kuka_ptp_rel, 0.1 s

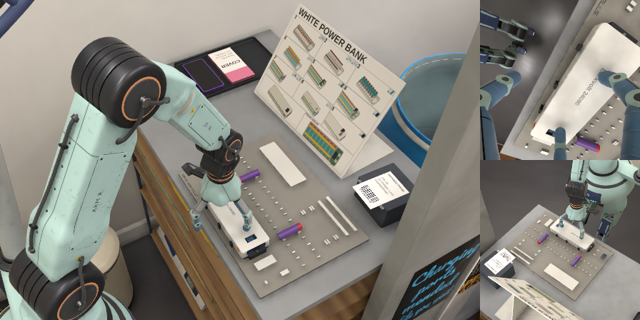R joints -19 18 126 -5 29 22, 347 125 58, 0 0 -100, 100 2 0, 114, tips 0 -65 147, 56 32 147, -56 33 147. Torso joints 275. Base. Camera 40 -531 1062, 32 59 -74, 88 -48 0

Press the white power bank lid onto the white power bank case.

PTP_REL {A1 0.03, A2 0.51, A3 -0.09, A4 -0.06, A5 -0.42, A6 0.04}
GRIP(113.8)
